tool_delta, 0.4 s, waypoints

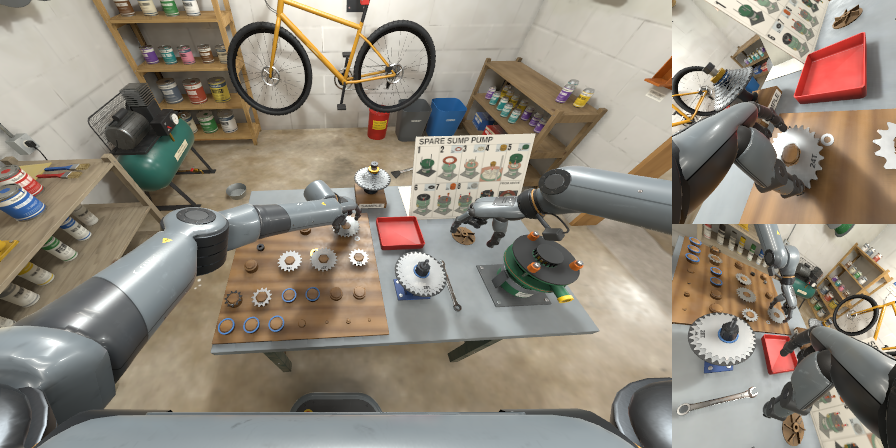R 357 498 377, 1 100 0, -80 1 61, 50, tips 16 1 124, 28 91 125, 6 44 75, -13 40 66. L 37 662 553, -1 100 1, -70 0 -72, 51, tips 15 0 123, 28 -91 123, 6 -44 66, -13 -41 58. Base. Head 0 50. Camera 706, 0 77 64, 100 0 0

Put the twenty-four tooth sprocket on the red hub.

R500500500500500500499t500501500i500500500m500500500r500500500 L502501474500500500485t504480500i499519499m500500497r500499498 B500500500 E500500
